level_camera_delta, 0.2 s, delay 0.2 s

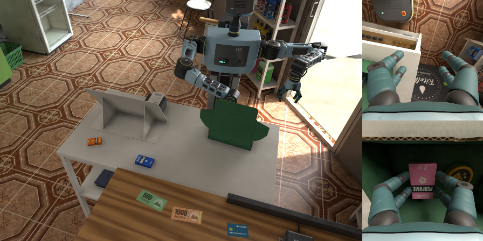R 285 1125 1149, 0 100 1, 93 1 -36, 44, tips 19 -30 130, 19 31 131, -19 30 131, -19 -30 131. L 635 1005 1266, 0 100 0, 99 0 -11, 72, tips 19 44 131, 19 -44 131, -19 -44 131, -19 44 131. Base. Camera 2022, 1 68 73, 100 -2 0

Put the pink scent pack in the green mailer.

R500529501500500500485t500508499i500487497m500487497r500513497 L500500500500500500501t500500500i500499500m500500500r500500500 B500500500
